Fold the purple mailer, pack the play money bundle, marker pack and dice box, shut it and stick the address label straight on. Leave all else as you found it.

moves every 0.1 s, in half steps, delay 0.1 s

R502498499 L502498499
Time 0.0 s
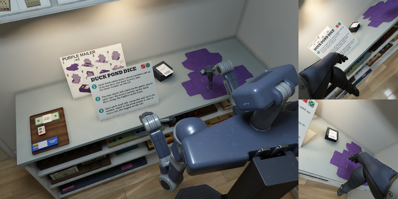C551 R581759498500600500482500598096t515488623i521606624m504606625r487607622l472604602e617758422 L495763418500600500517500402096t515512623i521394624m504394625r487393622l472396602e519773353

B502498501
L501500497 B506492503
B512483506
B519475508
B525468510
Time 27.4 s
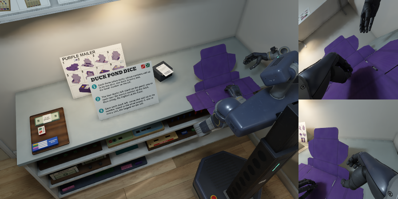C551 R670788561437571468455501589050t515514624i521579625m504579625r487580621l472582609e704806500 L637815526485571568516570431000t514456622i522449626m504450625r488449621l472447610e577816445

B460497503
Li500501500 B473498502
Lr500499500
hold
hold
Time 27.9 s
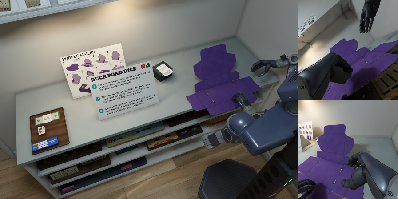C551 R677787543437570468455500589050t515514624i521579625m504579625r487580621l472582609e711806484 L645814507484571569516571431000t514456622i522449626m504450625r488448621l472447610e585816428

hold
Lr500499500
hold
hold
Lm500501500
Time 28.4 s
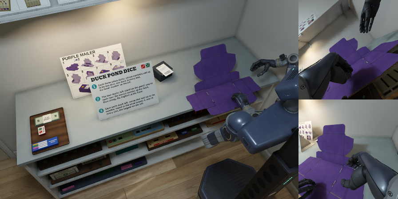C551 R676787544437571468455500589050t515514624i521579625m504579625r487580621l472582609e710806485 L644814508484571569516571431000t514457622i522449626m504450625r488446621l472447610e584816429

Lr500499500
hold
hold
Re520498496
Re538498490 Lr500499500
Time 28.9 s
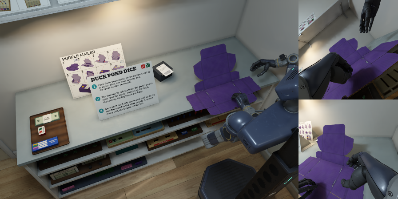C551 R676788545437571468455500589050t515514624i521579625m504579625r487580621l472582609e710806485 L644815509484571569516571431000t514457622i522449626m504450625r488445621l472447610e584816428

Re544496489
Re543492488
Re543490488
Re543490488 Lr500499500
Re544488489
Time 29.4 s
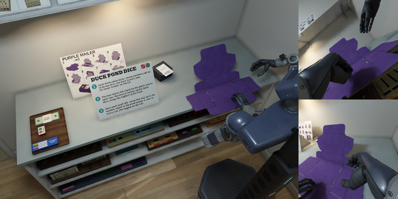C551 R676788545437571468455500589050t515514624i521579625m504579625r487580621l472582609e722804482 L644814509484571569516571431000t514457622i522449626m504450625r488444621l472447610e584816428

R496502484509498500500t500507500i500493500m500493500r500493500l500493500e535500476 L495496503494504501500t500502501i500500499m500499500r500498501l500498500
R485510449531496499500t500506500i500494500m500494500r500494500l500494500e502534442 L482490517478516501500t500512502i501491501m500489501r500491501l499490501
R475516418549492498500t501512498i500494499m500497499r500494500l500494500 L470484528465526503500t500524503i502478502m499478502r500484501l499481501
R472516408555490497500t500504500i500495500m500496500r500496500l500496500 L466480530461530503500t500527501i500475500m500477500r500481500l501480500
R472518408555490497500t500502500i500496500m500496500r500495500l500495500 L468482529461530503500i499484499m501487499l501482499
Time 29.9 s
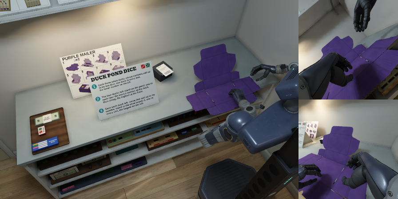C551 R673791533439578485451478584034t515524623i521572625m504574625r487573621l473575609e725810469 L640813513491582556505556418025t514474624i524434627m503434627r487431622l471433611e580814429

R475520409554490498500t500501501i500496500r500495500l500496500 L471482530461530503500i498491499m501490499r500492499l501490499
R476520411554490498500t500503500m500496500l500497500 L472484529462532502500t501502500l500494499e454448557
R477520412554490498500t501510498i500495499 L472486527465532503500e455446552
R473522414551490497500t499500500i501500500m500501500 L470490524469534506500
R469524414548490496500t500508498i500496499m500498499 L469498519477540508500
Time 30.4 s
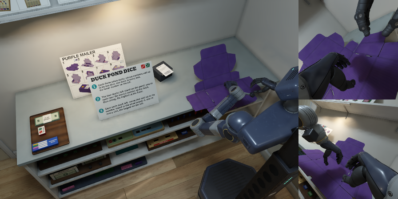C551 R666796511441577521444441559022t516529623i521566625m504568625r487568621l473570609e696822436 L632810520499597526477525406051t515486624i522421626m504421626r487420621l472418609e569803442

R461530421542492497500t500498501i500501501m500499500 L467504514486544508500
R443542438526494497500t501505499i500498500m500497500 L466508512490546510500
R427550451511494499500t500495502i500502501m500500501 L466510512491548512500i499500499
R420556457504496498500e419406428 L466510512491548512500
R422556465e414402456 L467508514490548510500
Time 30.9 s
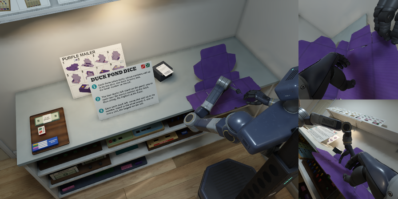C551 R651806494441571539441429538022t515529624i521566625m504567625r487568621l473570609e661804408 L623812524496599513438508422050t515486624i521421625m504421626r487420621l472418609e559793446

R437552477t500498500i500501500e444428476 L466508512490548510500
R460550485e474462489 L468508513492546511500
R483542494e497492495 L472510511492544511500
R497532499e509508500 L477512508493536508500
R502516499 L487518505496522505500
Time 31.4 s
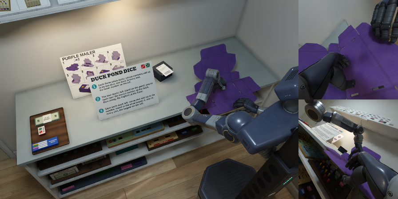C551 R639819490441571539440429538026t515526625i521567626m504567625r487568621l473570609e648788401 L613814528491599507411495455051t515486624i521421625m504421626r487420621l472418609e556784451

L496524500499508503500
L499526498
L502522499
L499522498
Li501498501
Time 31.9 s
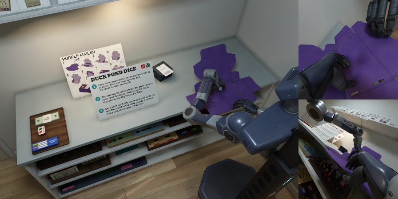C551 R639821490441571539440430538026t515526625i521567626m504567625r487568621l473570609e649789400 L613818528491599508408495461050t515486624i520422624m504420626r487420621l472418609e557785452

hold
Li501497502
hold
Li501496502
R502500504
Li501495501
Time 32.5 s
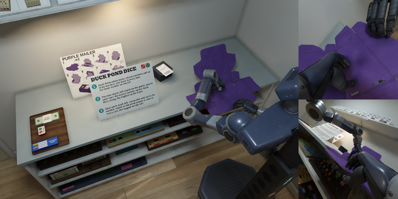C551 R639821490441571538440430538026t515526625i521567626m504567625r487568621l473570609e649789401 L613818528493599508408496461049t515486624i521423625m504421626r487420621l472418609e557785451

hold
R503500501 Li501494501
hold
Li501494501
R495500512
R489498529 Li501493501
R487492535
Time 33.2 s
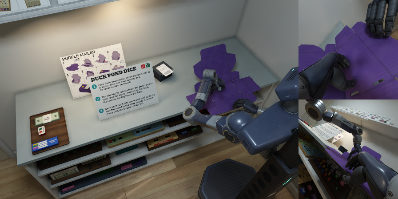C551 R639821491441571538440430538026t515526625i521567626m504567625r487568621l473570609e649790401 L613818528493599508408496461050t515486624i521422625m504421626r487420621l472418609e557785451

R491484530
R494472519e497506511 Li501493501
R499458510e494498506
R499454510502502504500t497505499 Li501492501
R497456515t496507499
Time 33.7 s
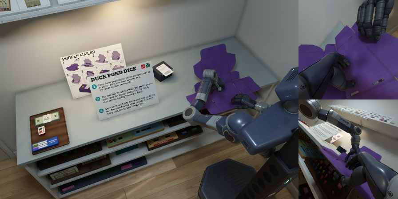C551 R636815497441571538440430538031t518521625i521567626m504567625r487568621l473570609e650793404 L612818528493599509408496461050t515486624i521422626m504421626r487420621l472418609e557785451

R496460518503500505500t496510498 Li501492500
R497466520503500505500t496511498
R496472523506500506500t496512498
R495474523507500508500t497513498e498512522
R492478527505500509500e497512524
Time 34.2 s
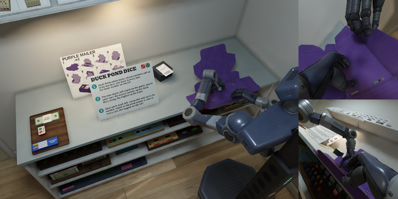C551 R635806502439568540443427537031t515521625i521567626m504567625r487568621l473570609e651796407 L612818529492599509408496461051t515486624i521421625m504421626r487420621l472418609e557785451

R493484529504500507500t498512497e502516524
R493488529506500506500t498512497e504516523
R491492530506500506500t498511497e504516523 Li501493501
R491496533505500509500e502514524
R491502533505500509500
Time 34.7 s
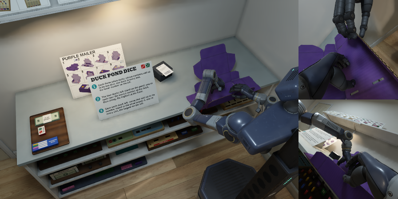C551 R632802508435563542447422534025t515527624i521567626m504567625r487568621l473570609e651800414 L612818529492599509408496461050t515486624i521421625m504421626r487420621l472418609e557785451

R491508533t498505499
R491512533505500504500e514520517
R490514531t498504500e527526512
R490516528t498504499e527524512
R494516519t499499500e515514510 Li501493502
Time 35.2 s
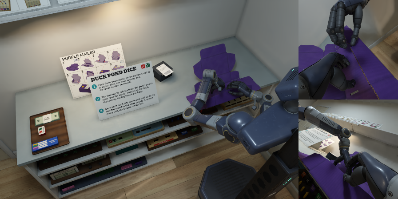C551 R629803518431558544451418531019t514533623i521567626m504567625r487568621l473570609e655805419 L612818529492599509408496461050t515486624i521421625m504421626r487420621l472418609e557785451

Rt500497501e502504504
R499504503t499495501
Rt500493502 L501522497
Rt500492502 Li502492500
R507496487t500482502i500508500m500508500r500508500l500508500
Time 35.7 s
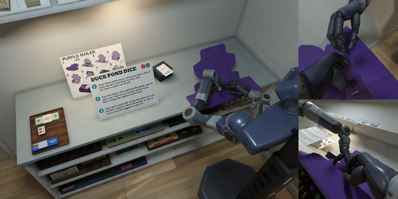C551 R628805520431557544451418531019t514533623i521567626m504567625r487568621l473570609e656807421 L612818528493599509408497461050t515486624i521421626m504421626r487420621l472418609e557785451

R516484462496500497500t500475501i500512500m500512500r500512500l500510500
R521482443494500494500t501475500l500509500
R523492435493500488500t500482499l500505500e486468450 Li501491500
R531486444493500488500t500491499e490474465
R541464459494500494500t500505500e499492487
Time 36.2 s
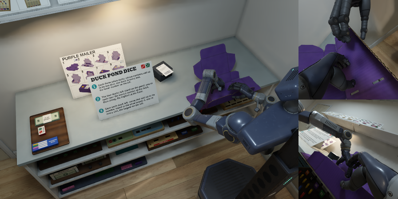C551 R631802511433561543449421533055t515508624i521579626m504578626r487579621l473580609e654802412 L612818529493599509408496461050t515486624i521421626m504421626r487420621l472418609e557785451

R552448478493500495500t500510501e513520520
R560446497492500493500t500509501e533548552
R556458510488502491500t500505500e552562570 Li501493501
R545476519485502490500e568560570
R536488524486502492500e581554568
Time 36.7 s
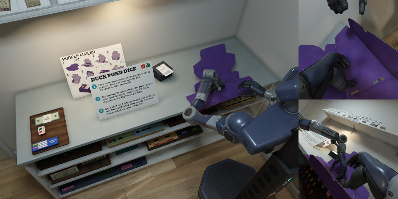C551 R645791505440570539443428540051t515513625i521579626m504579626r487579621l473582609e660809419 L612818529492599508408496461051t515486624i521420625m504421626r487420621l472418609e557785451

R535490526486504492500e596550566
R534492525486504492500e637544557
R531496519488504491500e678528537
R524498514490502494500e692502525
R518498513491500496500e653484525
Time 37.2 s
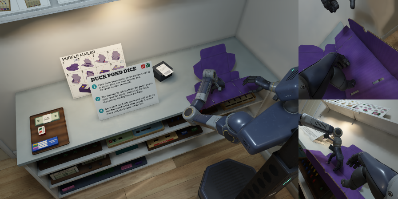C551 R655789510448580531437440550050t515514624i521579626m504579626r487579621l473582609e695822435 L612818529492599508408496461050t515486624i521421625m504421626r487420621l472418609e557785451

R517498514491502496500e601480531
R515494515494502497500e566482532
R517494514494502494500e550484532 Li501491501
R518494515493502495500e538484532
R518496515493502495500e531484531
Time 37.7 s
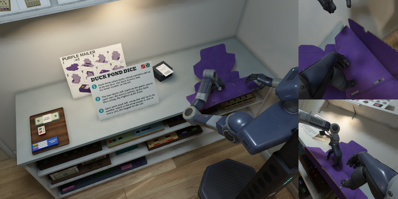C551 R659788513451584525436446555050t515514624i521579626m504579626r487579621l473582609e724817443 L612818529492599508408496461050t515486624i521421625m504421626r487420621l472418609e557785451

R520498516492502493500e532482533
R533496535482504487500e556462565
R547496561469508481500 Li501491500
R534500582464512481500
R511508594464514481500
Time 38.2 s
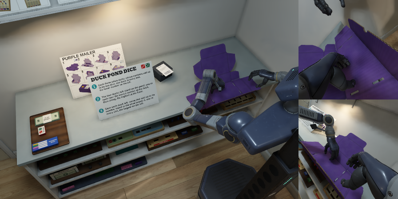C551 R668787522462592512433464565050t515514624i521579626m504579626r487579621l473582609e738807460 L612818529492599508408496461050t515486624i521421625m504421626r487420621l472418609e557785451

R496514600463516482500 Li501490501
R488518603464516484500e492420605
R486520603465516483500
R488522603464516481500
R488522598465516483500
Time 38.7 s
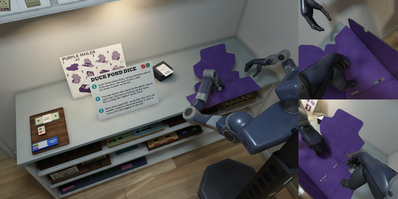C551 R668790546476596485439497579050t515514624i521579626m504579626r487579621l473582609e739784489 L612818529492599508408496461050t515486624i521421625m504421626r487420621l472418609e557785451

R489522593468516483500 Li502490501
R493516566478512489500
R498510529
R503506505499500498500 Li501489501
R504504498
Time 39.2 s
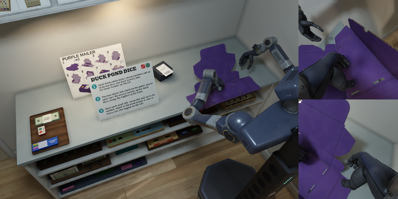C551 R665794567485591461450527582050t515514624i521579626m504579626r487579621l473582609e726770505 L612818529492599508408496461050t515486624i522421625m504421626r487420621l472418609e557785451

hold
R500524500e504506495
R498556501 Li501489500
R496574500
R493578499
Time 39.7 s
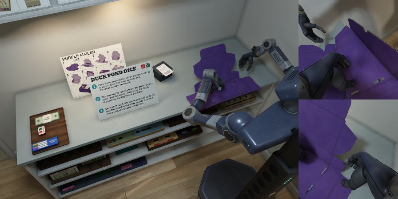C551 R665800567486591461450528582050t515514624i521579626m504579626r487579621l473582609e726772504 L612818529492599508408496461050t515486624i521421626m504421626r487420621l472418609e557785451

R487560493
R480534484
R487504473503500501500
R506482460506500503500
R512470452511502508500e542520465
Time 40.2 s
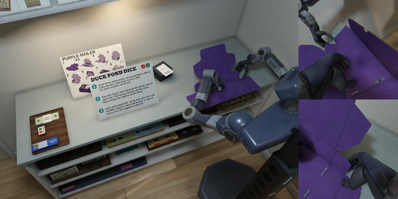C551 R662812564486591461450527582050t515514624i521579626m504579626r487579621l473582609e726780501 L612818529492599508408496461050t515486624i521421625m504421626r487420621l472418609e557785451

R505470447514504508500
R492474445517502506500
R478480444522502502500
R466490446527502494500
R457500451533502489500i501498500
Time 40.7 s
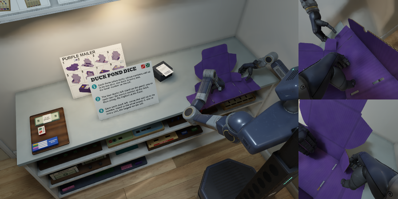C551 R662806552480595474451513586051t515514624i521581626m504579626r487579621l473582609e735788490 L612818529492599508408496461050t515486624i521421625m504421626r487420621l472418609e557785451

R450510459533502486500
R446516468533502486500i501498500e481516499
R445522478530502488500e475514505
R443528488523504492500e470516507
R448532501517504498500 Li501489501
